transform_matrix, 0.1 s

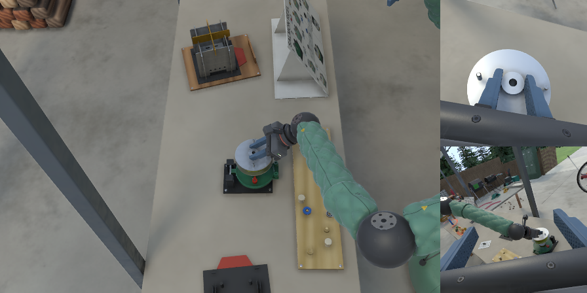R 688 -109 560, 44 89 -7, 89 -45 -12, 110. L 925 267 179, 72 25 -65, 33 -95 0, 32. Camera 589 1027 1484, 29 -47 -83, -92 -37 -10
right matrix: 0.136 0.887 0.441 0.688 0.013 -0.446 0.895 -0.109 0.991 -0.117 -0.072 0.560; gripper: 0.110
left matrix: 0.610 0.327 0.722 0.925 0.212 -0.945 0.249 0.267 0.763 0.001 -0.646 0.179; gripper: 0.032

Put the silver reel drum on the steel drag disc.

right matrix: 0.135 0.887 0.441 0.688 0.012 -0.446 0.895 -0.109 0.991 -0.116 -0.071 0.560
left matrix: 0.610 0.327 0.722 0.925 0.211 -0.945 0.249 0.267 0.764 0.001 -0.645 0.159; gripper: 0.021
